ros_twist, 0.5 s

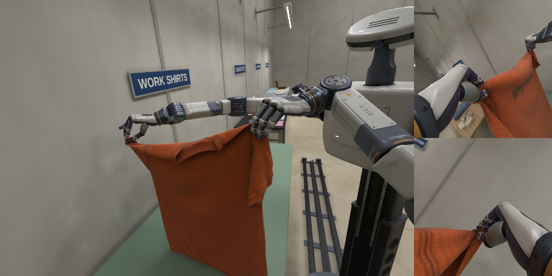R 870 -391 580, 70 -6 -71, 71 -6 70, 0, tips 15 31 123, 21 45 124, 3 43 124, -12 47 121, -28 87 110. L 514 -21 625, 60 -24 -76, -78 2 -62, 0, tips 15 -41 125, 22 -51 126, 5 -50 126, -12 -47 122, -27 -49 109. Base. Camera 804 400 795, -31 -89 -33, -93 36 -11

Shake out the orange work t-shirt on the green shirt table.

right_twist: {linear: {x: -0.048, y: -0.050, z: -0.082}, angular: {x: 0.00, y: 0.00, z: 0.00}}
right_gripper: {position: 0.000}
right_thumb: {thumb_x: 0.000, thumb_y: 0.000, thumb_z: 0.000}
right_index: {index_x: 0.000, index_y: 0.000, index_z: 0.000}
right_middle: {middle_x: 0.000, middle_y: 0.000, middle_z: 0.000}
right_ring: {ring_x: 0.000, ring_y: 0.000, ring_z: 0.000}
right_little: {little_x: 0.000, little_y: 0.000, little_z: 0.000}
left_twist: {linear: {x: -0.054, y: -0.055, z: -0.086}, angular: {x: 0.02, y: 0.09, z: -0.03}}
left_gripper: {position: 0.000}
left_thumb: {thumb_x: 0.000, thumb_y: 0.000, thumb_z: 0.000}
left_index: {index_x: 0.000, index_y: 0.000, index_z: 0.000}
left_middle: {middle_x: 0.000, middle_y: 0.000, middle_z: 0.000}
left_ring: {ring_x: 0.000, ring_y: 0.000, ring_z: 0.000}
left_little: {little_x: 0.000, little_y: 0.000, little_z: 0.000}
cmd_vel: {linear: {x: 0.000, y: 0.000}, angular: {z: 0.000}}
